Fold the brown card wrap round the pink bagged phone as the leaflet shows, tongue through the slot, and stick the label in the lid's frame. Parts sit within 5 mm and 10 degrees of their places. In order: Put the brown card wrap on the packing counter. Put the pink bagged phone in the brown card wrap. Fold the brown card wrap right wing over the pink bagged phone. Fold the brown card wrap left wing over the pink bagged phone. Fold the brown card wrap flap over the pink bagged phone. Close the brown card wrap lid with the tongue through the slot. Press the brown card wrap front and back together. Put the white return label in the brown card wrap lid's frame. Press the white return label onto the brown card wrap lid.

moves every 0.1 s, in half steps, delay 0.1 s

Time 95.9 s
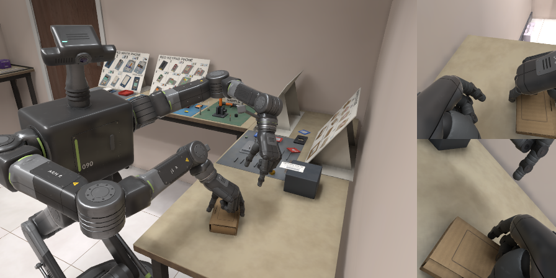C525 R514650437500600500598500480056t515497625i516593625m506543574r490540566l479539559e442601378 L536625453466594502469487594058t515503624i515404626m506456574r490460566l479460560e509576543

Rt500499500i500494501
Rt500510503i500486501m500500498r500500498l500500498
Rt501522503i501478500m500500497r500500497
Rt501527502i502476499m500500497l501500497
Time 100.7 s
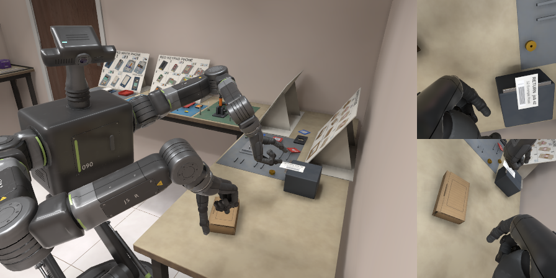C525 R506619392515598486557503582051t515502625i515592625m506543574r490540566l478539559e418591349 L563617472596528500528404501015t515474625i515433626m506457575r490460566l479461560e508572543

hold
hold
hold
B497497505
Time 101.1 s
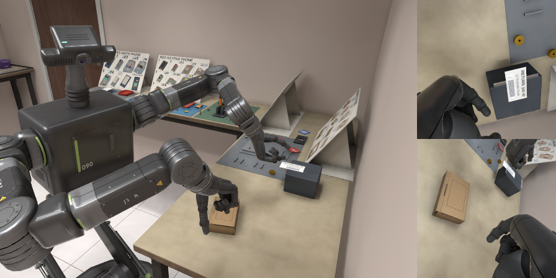C525 R506619392515598486557503582051t515502625i515592625m506543574r490540566l478539559e418591349 L564616473597526501526403501015t515474625i515433626m506457575r490460566l479461560e508572543

B491489519
B483479536
R487494499500500498500 B479474544
B480476539
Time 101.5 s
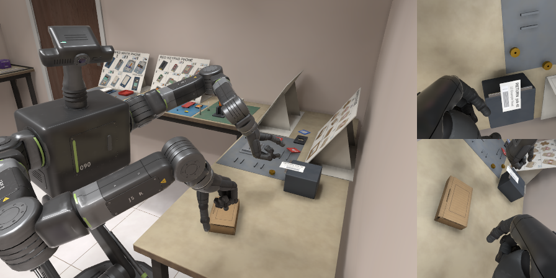C525 R504620399515598488551503586051t515502625i515592625m506543574r490540566l478539559e419591348 L556617484596526509526404503015t515474625i515433626m506457575r490460566l479461560e491571550

B487485525
hold
hold
hold
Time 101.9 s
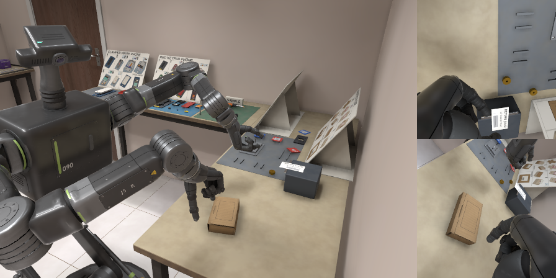C525 R499619404517598488545503589051t515502625i515592625m506543574r490540566l478539559e419591349 L546616492596526514525403504015t515474625i515433626m506457575r490460566l479461560e483572553

hold
hold
hold
hold
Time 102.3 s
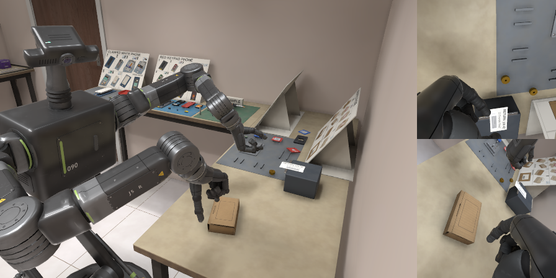C525 R500619404517598488545503589051t515502625i515592625m506543574r490540566l478539559e419591349 L547616492596526514526403504015t515474625i515433626m506457575r490460566l479461560e483571553

hold
hold
hold
hold
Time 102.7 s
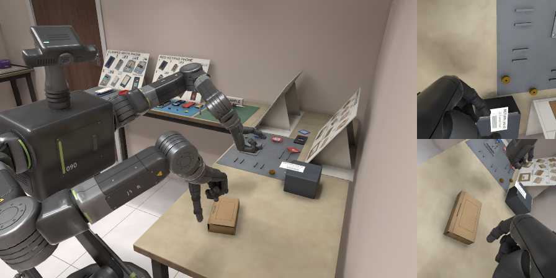C525 R500620404517598488545503589051t515502625i515592625m506543574r490540566l478539559e419591349 L548616492595526514526403504015t515474625i515433626m506457575r490460566l479461560e483572553

L506516499501500496500
L516540498502500491500e512530497
L525560500502500489500e516536490
L529568501501500487500e515540494
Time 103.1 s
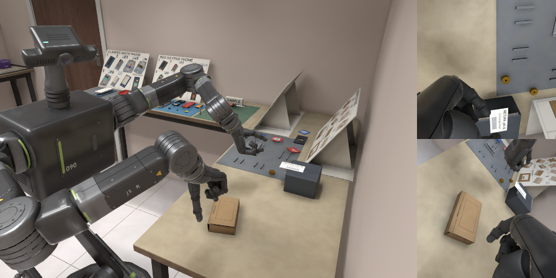C525 R500620404517598488546503589051t515502625i515592625m506543574r490540566l478539559e419591349 L550622492596523515522403503015t515474625i515433626m506457575r490460566l479461560e485576552

L531570499503502485500e518536488
L532568497503502485500
L540552495503502485500
L546530495501502487500
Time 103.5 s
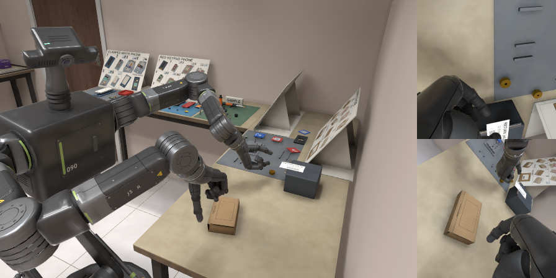C525 R500620404517598488545503589051t515502625i515592625m506543574r490540566l478539559e420591349 L557636491598513515513401502015t515474625i515433626m506457575r490460566l479461560e488582549

L542514496
L536504496
L528498496
L519496495
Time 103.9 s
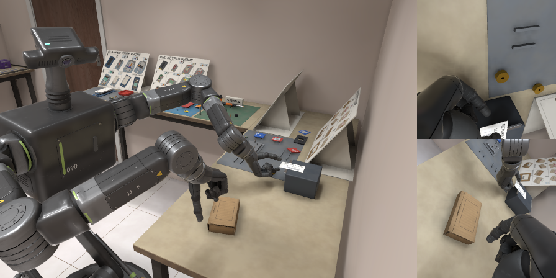C525 R500619404517598488545503589051t515502625i515592625m506543574r490540566l478539559e420591349 L566639491599509514509400501015t515474625i515433626m506457575r490460566l479461560e491583545

hold
L501496498
hold
Lt500494500i501506500
hold
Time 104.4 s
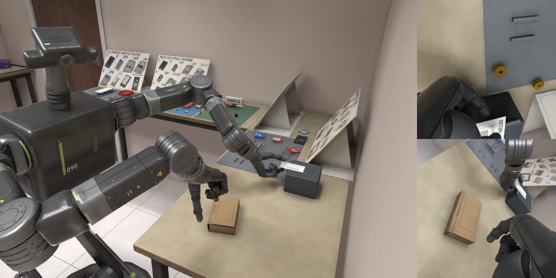C525 R500620404517598488545503589051t515502625i515592625m506543574r490540566l478539559e420591349 L568639490599509514509400501015t515474625i515433626m506457575r490460566l479461560e491583544

Lt500494500i501506500
Lt499495500i500506500
Lt499495500i500506500
Lt500495500i501506500
